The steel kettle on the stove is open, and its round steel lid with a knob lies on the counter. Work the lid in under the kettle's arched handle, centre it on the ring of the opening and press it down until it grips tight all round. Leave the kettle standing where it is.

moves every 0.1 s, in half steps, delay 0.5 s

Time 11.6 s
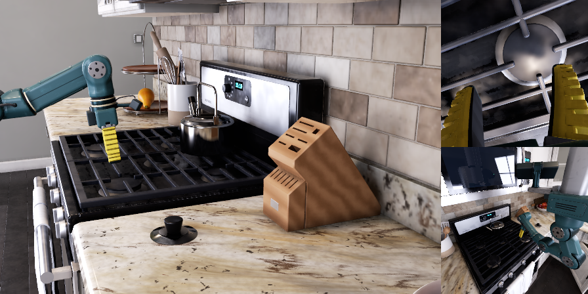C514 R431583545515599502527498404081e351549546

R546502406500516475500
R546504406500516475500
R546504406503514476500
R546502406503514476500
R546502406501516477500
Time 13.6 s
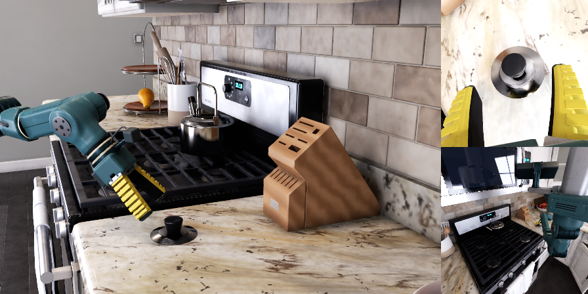C514 R466586471567573490485500401081e369550524

R536530494500500500483
R533530493
R527524494
R520520496
R514514497
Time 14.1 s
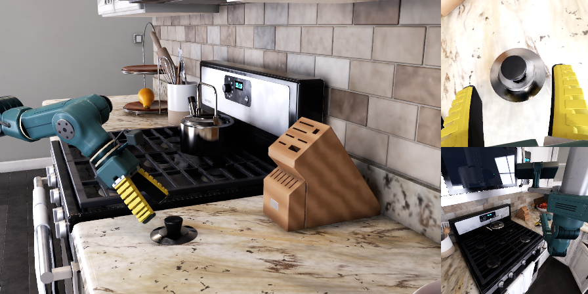C514 R469588471567573490485500401081e372550523

R508506498
hold
hold
R498502501500500500460
R498500501500500500460
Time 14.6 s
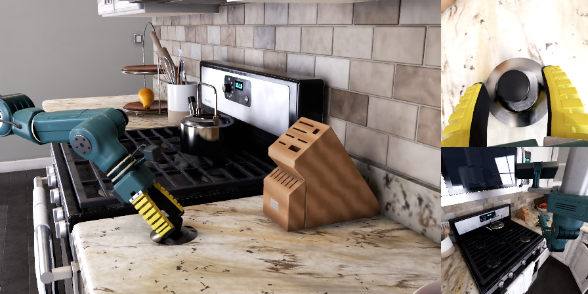C514 R477595469567573490486500401064e378548521

R500500500500500500460
R502500499500500500460
R500500500500500500460
R500500500500500500490
R500500500500500500490
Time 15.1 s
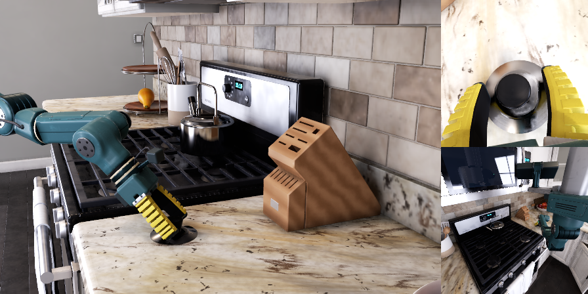C514 R477595469567573490485500401060e379548521

R500500500499500498490
hold
R500500500500500500500
R500500500
hold
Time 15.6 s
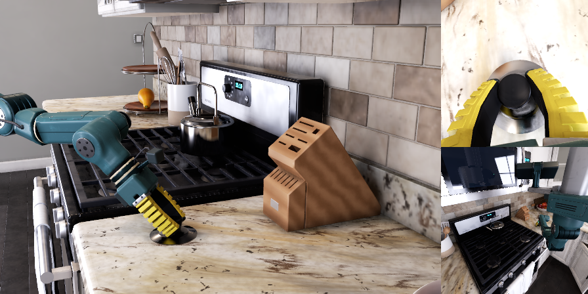C514 R477595469567573490485500401031e379548521

hold
R500480500
R501456502e498498501
R502430508
R500416521500498500500
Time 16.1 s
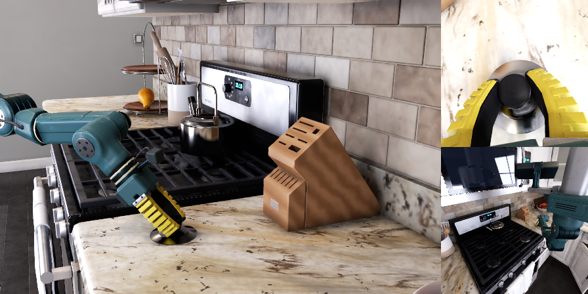C514 R477595469567573490485500401031e378548521

R499412544500494500500
R500422566501490502500
R499440585501490502500
R498456597501488502500
R497470607500486500500
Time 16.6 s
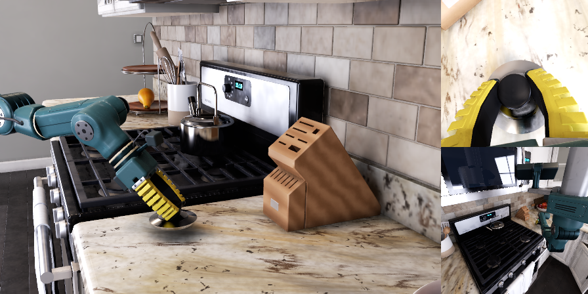C514 R477582471568573490486500401031e378547522

R498474608502486499500
R498476608503488501500
R498474608501486502500
R498474608500486500500
R497476607500486500500
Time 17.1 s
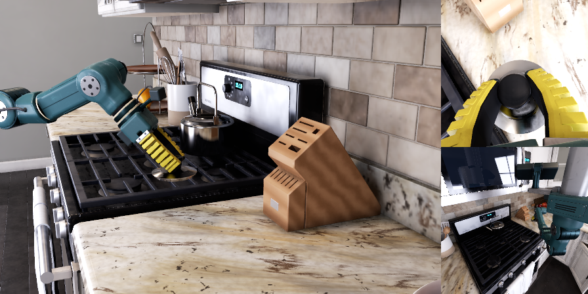C514 R477567494568573496495499400031e374546531

R497476607500486500500
R498474608502488499500
R497476607501488502500
R497476607501486502500
R499474606500486500500
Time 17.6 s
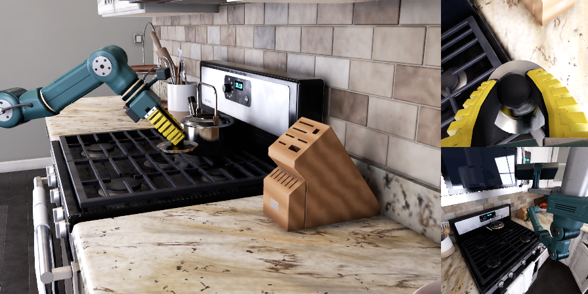C514 R476560523568573504507499400031e370547541

R497476607500486500500
R496474605502488499500
R498474604502488499500
R498474604500486500500
R497474607500486500500
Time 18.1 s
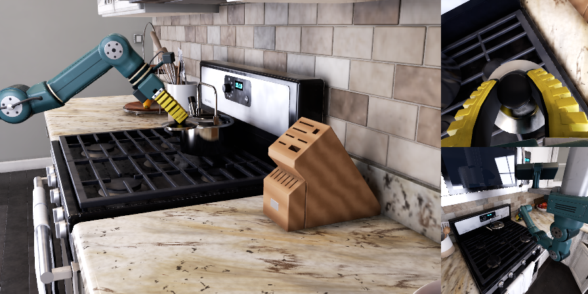C514 R475553551567573512518500402031e370546549

R497476602500488500500
R498478595500488500500
R497480582502490499500
R498484567502492499500
R497488549500494500500
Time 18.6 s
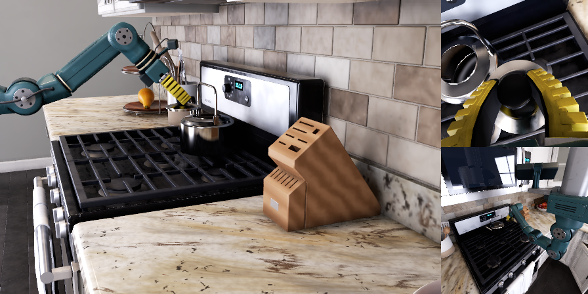C514 R474546580565573520530500405031e372542559

R499490535500494500500
R499496519
hold
hold
hold
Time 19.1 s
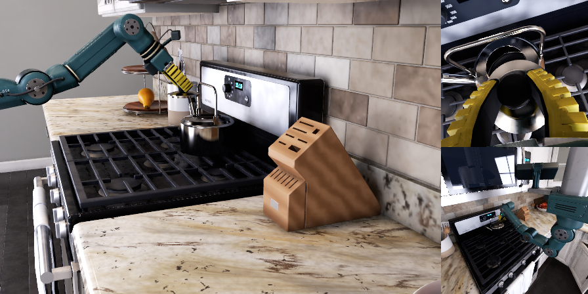C514 R474542600563573525537499407031e375537568

R511508503
R524520510
R536534516
R546542521
R549546523
R548544521
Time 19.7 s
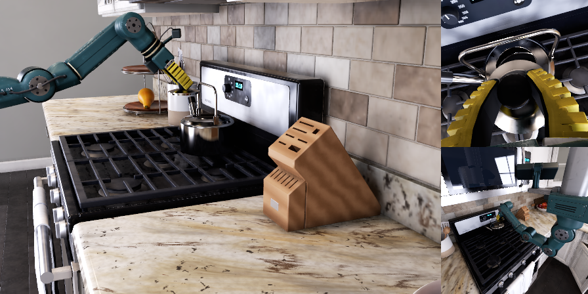C514 R474541603563573526539500408031e376536569

R538538515
R526530511e513492507
R516520507e507494505
R509512504e503498501
hold
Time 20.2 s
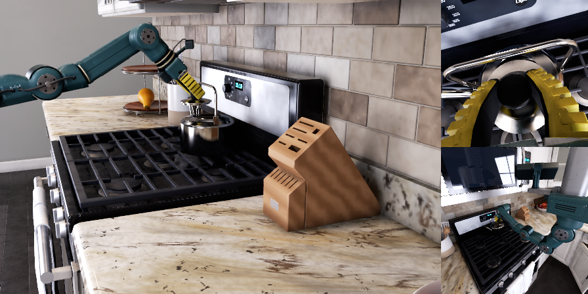C514 R485551608563574526539500408031e382535572

hold
hold
R500502500
R500508500
R498512501
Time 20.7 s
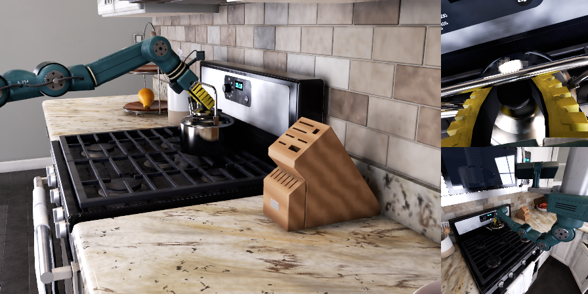C514 R490558610563573526539500408031e385533573

R498512501
R500510500
R500510500
R500510500
R500512500
R500516500
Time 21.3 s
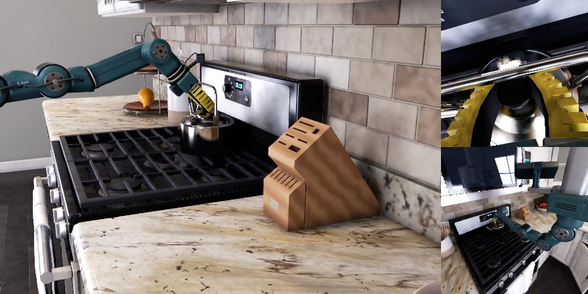C514 R490560610563573526539500408031e384534573

R497520499
R497524499
R497528499
R497532499
R496536497
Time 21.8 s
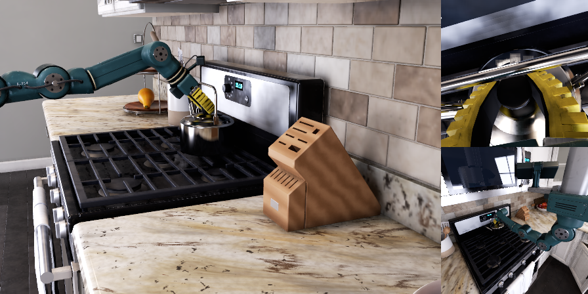C514 R490561611564573526539500408031e384535573

R499500498500500500500
R497500499499500503500
hold
hold
hold
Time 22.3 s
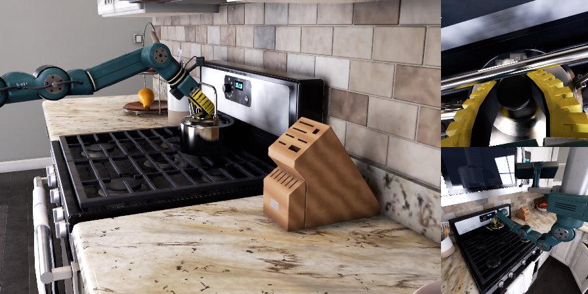C514 R490561611564572527539500408030e384536573

hold
R500502500500500500522
R497502499499500503500
hold
hold
hold
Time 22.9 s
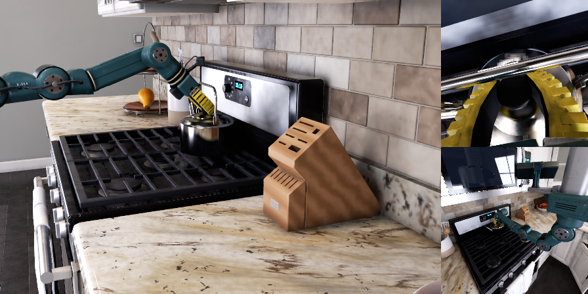C514 R490561611564572527539500408030e384536573

R494494497
R482482492
R465464487
R451452481500500500537
R445444478
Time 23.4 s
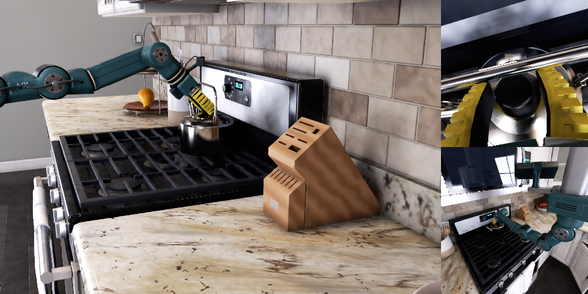C514 R490561610563573526539500408054e384535573

R444442476
R447446479
R456456483
R465466487
R475474488
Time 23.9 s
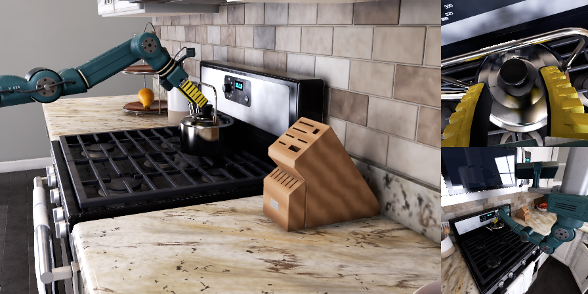C514 R480552606563573527539500408071e377538570

R484484493
hold
hold
hold
hold
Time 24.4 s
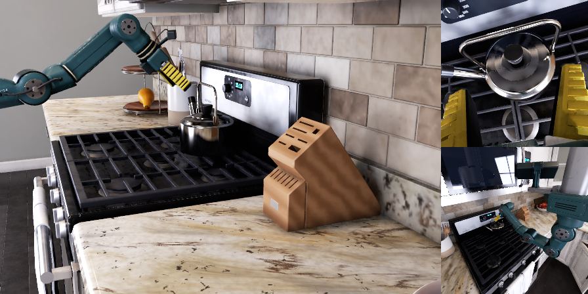C514 R469541602563573527539500408091e372538567

hold
hold
hold
hold
hold
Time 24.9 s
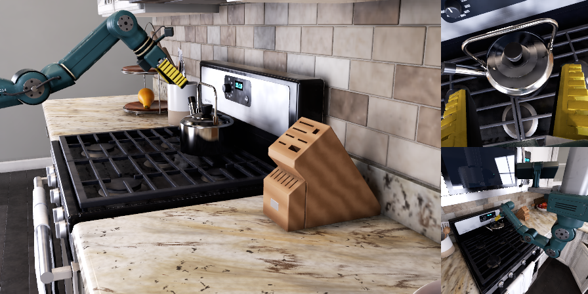C514 R468540601563573526539500408091e372538567

hold
hold
hold
hold
hold
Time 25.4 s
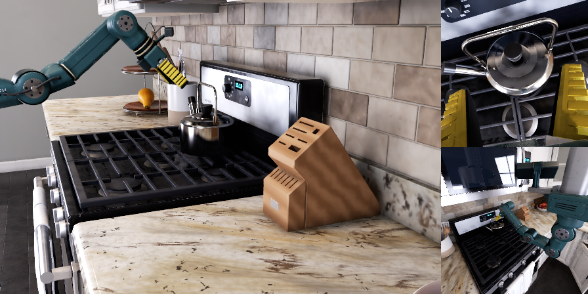C514 R468540601563573526539500408091e372538567

done
